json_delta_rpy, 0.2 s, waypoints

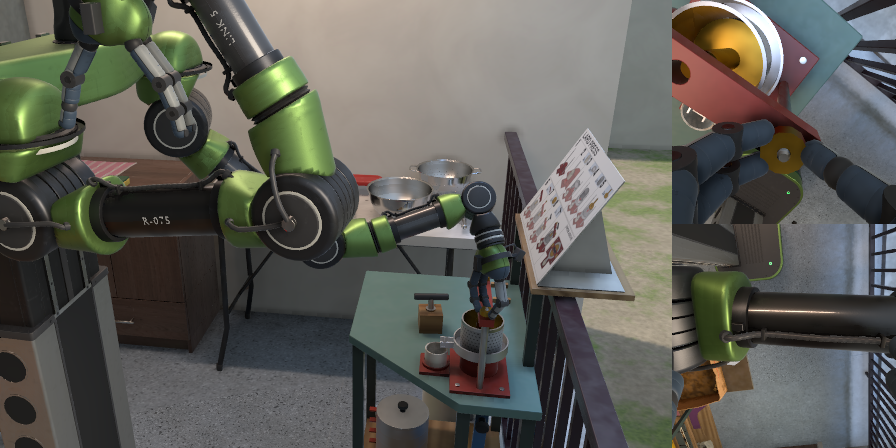R 237 -244 1569, 0 0 -100, 100 0 0, 126, tips 0 -75 146, 12 74 147, -12 74 147. L 699 340 1020, -1 -1 -100, 55 -83 0, 17, tips 0 19 144, 12 -15 146, -12 -16 146. Base. Camera 631 -930 1762, -19 90 -40, 98 20 -1

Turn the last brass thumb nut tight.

{"right": {"position": {"x": 0.2, "y": 0.0, "z": -0.1}}, "left": {"position": {"x": 0.6, "y": 0.9, "z": 1.0}, "rotation": {"roll": 0.1, "pitch": -0.1, "yaw": -2.1}, "grip": 0.02, "thumb": {"thumb_x": 0.0, "thumb_y": -33.9, "thumb_z": -18.9}, "index": {"index_x": 0.0, "index_y": 27.1, "index_z": -13.9}, "middle": {"middle_x": 0.0, "middle_y": 27.6, "middle_z": -13.8}}, "base": {"forward": 0.2, "left": 0.1, "turn_left": 0.0}}
